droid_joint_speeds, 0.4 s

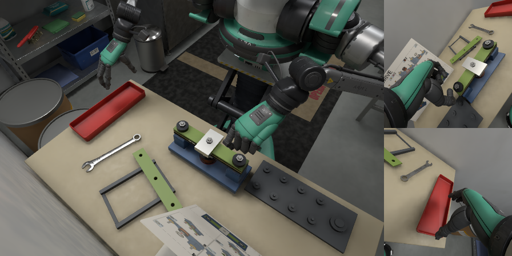R joints 89 102 -83 139 -119 64 -124, 404 -341 956, 0 2 -100, 98 -19 -1, 96, tips 15 -12 123, 21 106 124, 4 106 125, -13 107 122, -28 104 102. L joints 88 73 -66 132 77 -72 35, 437 174 1026, -1 0 -100, -91 42 1, 20, tips 17 -22 107, 17 -71 108, 6 -43 74, -10 -40 66, -22 -39 59. Torso joints 236. Base. Camera 772 282 1542, -46 -38 -80, -60 80 -3

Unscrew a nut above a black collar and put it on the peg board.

[0.00, 0.00, 0.00, 0.00, 0.00, 0.00, 0.00, 0.00, 0.000, 0.000, 0.000, 0.000, 0.000, 0.000, 0.000, 0.000, 0.000, 0.000, 0.000, 0.000, 0.000, 0.000, 0.000, -0.11, 0.03, -0.01, -0.15, 0.25, 0.23, -0.68, 0.83, 0.000, 0.002, 0.001, 0.001, 0.001, 0.000, 0.000, 0.000, 0.003, 0.000, 0.000, 0.002, 0.002, 0.000, 0.000, 0.000, 0.000, 0.000, 0.000]
